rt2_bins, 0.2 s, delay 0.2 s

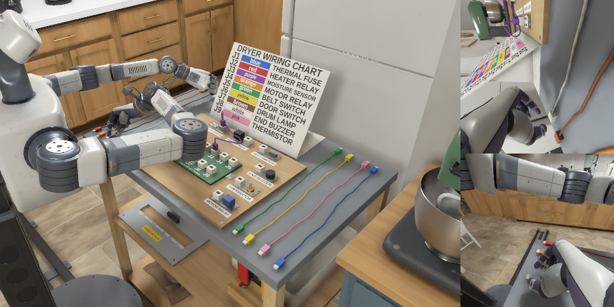R 307 173 38, -62 -12 -78, -19 98 0, 10, tips 15 29 124, 15 64 125, 6 44 74, -10 40 66, -22 39 60. L 785 256 39, 79 13 -60, -16 99 0, 10, tips 15 -29 125, 15 -65 125, 7 -43 74, -10 -40 66, -22 -40 59. Base. Camera -27 -1065 789, 46 68 -57, 82 -57 -2

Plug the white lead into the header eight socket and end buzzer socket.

0 128 128 121 128 130 126 228 128 128 128 128 128 128 128 128 128 128 128 128 128 128 128 128 128 121 128 129 128 228 128 128 128 128 128 128 128 128 128 128 128 128 128 128 128 128 128 128
